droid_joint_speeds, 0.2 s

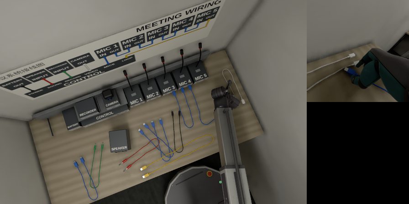R joints 24 75 275 -39 -86 141, 660 -417 34, 18 -29 -94, -88 -48 -2, 13, tips 15 25 122, 15 70 123, 6 37 86, -9 31 78, -19 32 70. Torso joints 699. Base. Camera 626 146 1404, 17 -7 -98, -42 -91 0

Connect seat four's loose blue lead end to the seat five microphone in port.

[0.01, -0.01, 0.022, 0.00, 0.01, 0.00, 0.86, 0.000, 0.000, 0.000, 0.000, 0.000, 0.000, 0.000, 0.000, 0.000, 0.000, 0.000, 0.000, 0.000, 0.000, 0.000, 0.000, 0.000, 0.000, 0.00]
